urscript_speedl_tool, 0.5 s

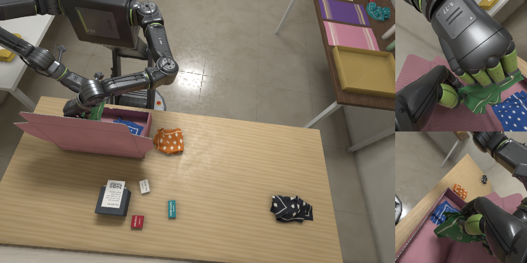R -386 828 531, -3 99 -13, 100 1 -9, 0, tips 17 49 122, 20 66 125, 4 57 127, -12 56 121, -27 58 109. L -393 830 429, -1 99 -12, 100 -1 -8, 0, tips 14 -33 124, 18 -48 125, 3 -48 126, -13 -47 122, -28 -49 109. Base. Camera 1082, 9 90 42, 100 -10 0

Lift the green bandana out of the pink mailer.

speedl(in_tool([0.000, 0.039, -0.166, 0.00, 0.00, 0.00]), a=5) # right
rq_move(255) # right
set_thumb([0.000, 0.000, 0.000]) # right
set_index([0.000, 0.000, 0.000]) # right
set_middle([0.000, 0.000, 0.000]) # right
set_ring([0.000, 0.000, 0.000]) # right
set_little([0.000, 0.000, 0.000]) # right
speedl(in_tool([0.001, 0.040, -0.165, 0.00, 0.00, 0.00]), a=5) # left
rq_move(255) # left
set_thumb([0.000, 0.000, 0.000]) # left
set_index([0.000, 0.000, 0.000]) # left
set_middle([0.000, 0.000, 0.000]) # left
set_ring([0.000, 0.000, 0.000]) # left
set_little([0.000, 0.000, 0.000]) # left
set_base([0.000, 0.000, 0.000])
